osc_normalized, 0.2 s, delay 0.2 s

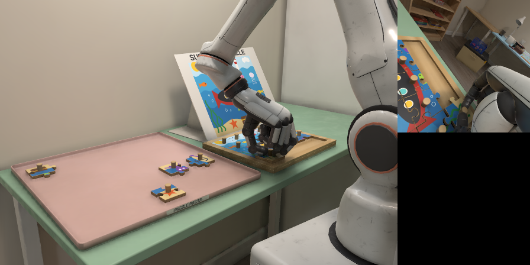R 441 -116 24, -3 -5 -100, -80 -60 5, 0, tips 25 50 154, 26 79 156, 9 64 89, -15 61 79, -31 59 72. Base. Camera -204 538 374, 80 -53 -30, -55 -83 -1

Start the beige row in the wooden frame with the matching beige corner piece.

[-0.003, -0.003, -0.026, 0.000, 0.000, 0.000, 1.00, 0.000, 0.000, 0.000, 0.000, 0.000, 0.000, 0.000, 0.000, 0.000, 0.000, 0.000, 0.000, 0.000, 0.000, 0.000, 0.000, 0.000, 0.000]
